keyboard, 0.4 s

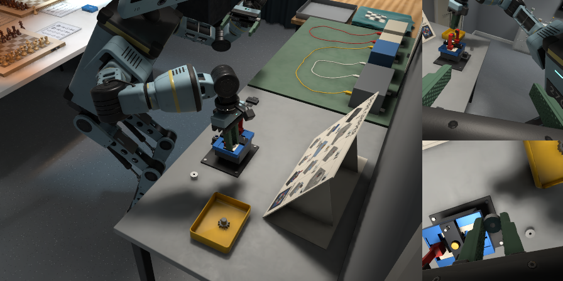R 66 723 817, 13 99 -9, -58 0 -81, 22. L 102 608 1364, -43 21 -88, -90 -4 44, 110. Base. Camera 870, 0 66 75, 100 0 0

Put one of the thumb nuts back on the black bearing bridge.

R> d37 r20 w66 i4 q17 j8 x8
